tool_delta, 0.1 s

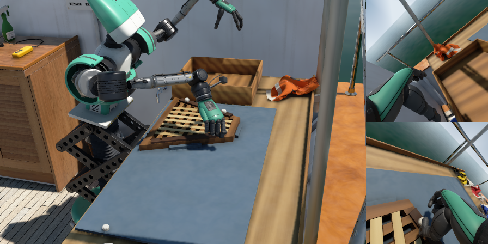R 77 776 1308, 0 100 0, 44 0 -90, 16, tips 17 25 106, 17 69 108, 7 43 74, -10 40 66, -21 39 59. L 187 576 2001, 0 100 0, -95 0 32, 96, tips 15 12 123, 21 -106 124, 4 -106 125, -12 -107 122, -28 -104 102. Base. Camera 1677, -3 48 88, 100 6 0

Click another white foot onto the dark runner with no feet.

R500499508500500500501t500499500i500500500m500500499r500500500l501500500 L500500500 B500500500
